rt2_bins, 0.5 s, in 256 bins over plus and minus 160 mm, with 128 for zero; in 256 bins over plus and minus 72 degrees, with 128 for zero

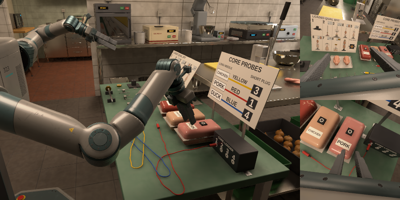R 801 -117 890, 43 20 -88, 43 -90 1, 30. L 513 426 1110, 88 -13 -45, 4 -94 35, 128. Camera 508 -879 1309, 15 91 -39, 99 -16 1

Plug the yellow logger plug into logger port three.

0 65 223 113 128 128 182 194 128 128 128 128 128 128 0
